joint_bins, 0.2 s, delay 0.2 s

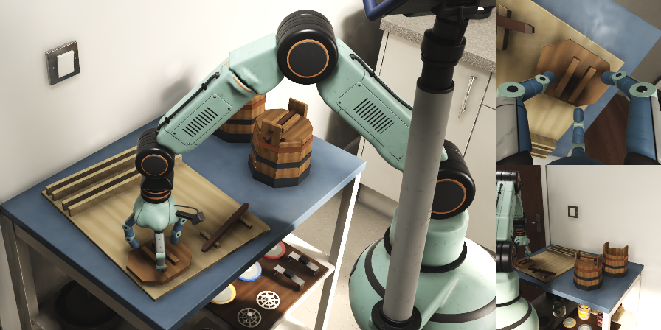R joints -38 38 96 -5 41 -41, 408 331 62, 0 0 -100, 12 99 0, 77, tips 0 -47 147, 40 23 146, -40 23 146. Torso joints 303. Base. Camera -325 1044 1079, 47 -64 -61, -77 -63 7

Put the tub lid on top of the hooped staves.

128 130 128 128 127 127 140 128 128 128 128 128 128 128 128 128 128 128 128 128
